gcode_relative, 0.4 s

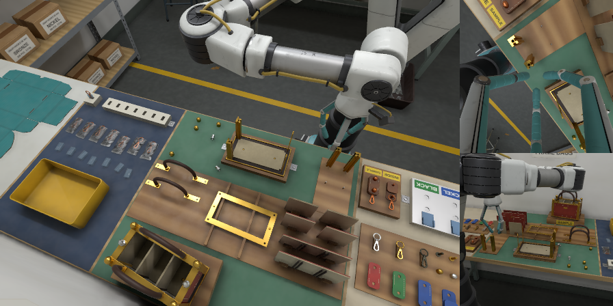R 288 -39 133, 0 -1 -100, 59 -81 0, 29, tips 0 -21 199, 19 10 199, -18 11 199. Base. Camera 773 -84 740, -44 -28 -86, -49 87 -4

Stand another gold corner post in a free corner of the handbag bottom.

G91 G1 X-2.5 Y12.3 Z-2.4 A0.1 B-0.1 C1.0 S29.7
